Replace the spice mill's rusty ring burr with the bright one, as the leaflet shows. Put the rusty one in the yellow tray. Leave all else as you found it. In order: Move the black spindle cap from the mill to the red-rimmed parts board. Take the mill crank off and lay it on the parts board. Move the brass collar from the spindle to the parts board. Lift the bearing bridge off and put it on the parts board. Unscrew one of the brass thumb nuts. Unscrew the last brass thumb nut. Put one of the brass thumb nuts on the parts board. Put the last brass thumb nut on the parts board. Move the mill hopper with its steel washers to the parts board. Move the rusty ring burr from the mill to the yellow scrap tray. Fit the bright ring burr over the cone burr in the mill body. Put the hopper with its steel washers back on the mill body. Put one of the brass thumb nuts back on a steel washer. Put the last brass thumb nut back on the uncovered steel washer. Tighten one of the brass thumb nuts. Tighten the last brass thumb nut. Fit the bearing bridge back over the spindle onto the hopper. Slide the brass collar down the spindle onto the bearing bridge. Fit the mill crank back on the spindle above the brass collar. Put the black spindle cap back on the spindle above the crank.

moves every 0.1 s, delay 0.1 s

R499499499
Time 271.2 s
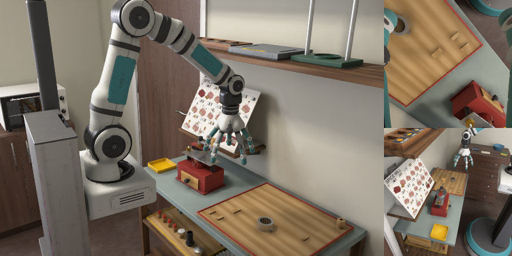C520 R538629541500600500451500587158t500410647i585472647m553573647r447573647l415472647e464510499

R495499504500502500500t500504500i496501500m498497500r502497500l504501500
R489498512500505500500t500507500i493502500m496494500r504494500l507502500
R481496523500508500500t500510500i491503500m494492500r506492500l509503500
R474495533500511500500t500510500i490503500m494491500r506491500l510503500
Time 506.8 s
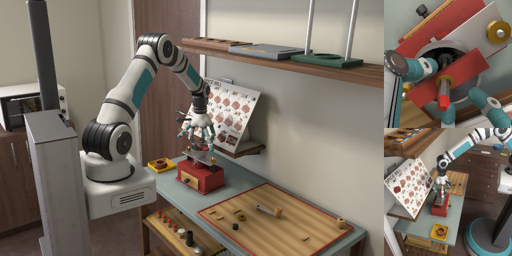C520 R514652622502600500576499565049t500468647i613463629m519527647r481527647l388463630e473536545

R515487468500502500500m500499500l499500499
R519501459500502501500l496499496
R522509455500502501500l496499496
R522511454500502500500
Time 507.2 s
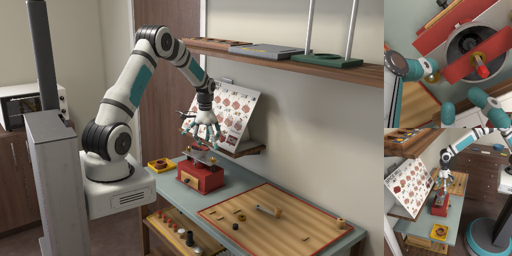C520 R521647610501600500578499563048t500468647i613463629m519526647r481526646l390464632e474530537

R521510454500502500500l497499497
R521510454500502500500l498499498
R522511454
R522511454499502500500l497499497
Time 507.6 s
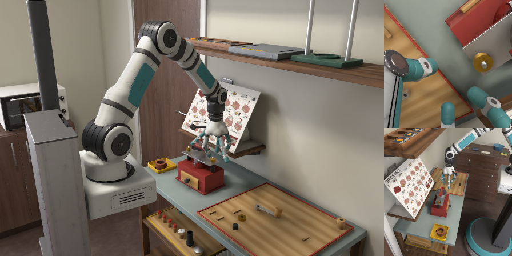C520 R531653590501600500580499560048t500468647i613463629m519526647r481526646l389464631e479526529

R522510454
R521510454500502500500
R521511454
R522512454500502500500
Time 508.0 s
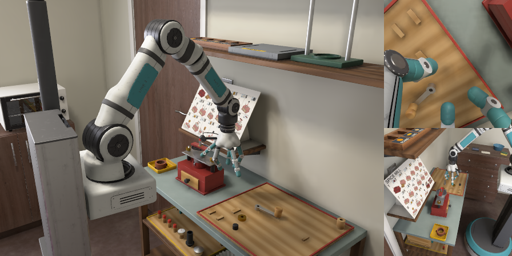C520 R541658570500600500581500558048t500468647i613463629m519526647r481526646l388464630e484525521

R521516456499503500500
R519523459
R516531467500502499500
R511539475
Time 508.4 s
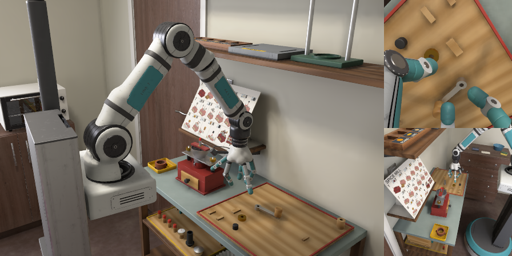C520 R551668549500600500583500556048t500468647i613463629m519526647r481526646l388464630e494529515

R507538484500502500500
R503530492
R500518498
R499507499
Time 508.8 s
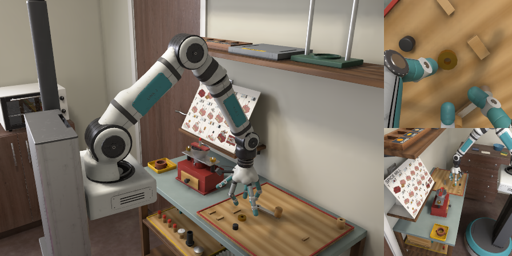C520 R554682544499600500584500554048t500468647i613463629m519526647r481526646l388464630e502536516

R499501499
hold
hold
R500508499
